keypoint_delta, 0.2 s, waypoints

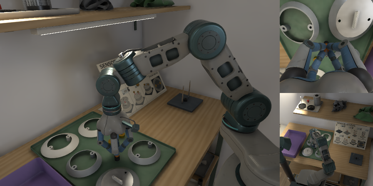R -97 474 507, 0 100 0, -99 0 -10, 10, tips 0 -14 156, 14 0 156, 0 15 156, -15 0 156. Base. Camera 532, -1 45 89, 100 3 0

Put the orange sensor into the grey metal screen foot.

R503466505490500498509500500t500519489i472500482m500471481r529500481 B500500500
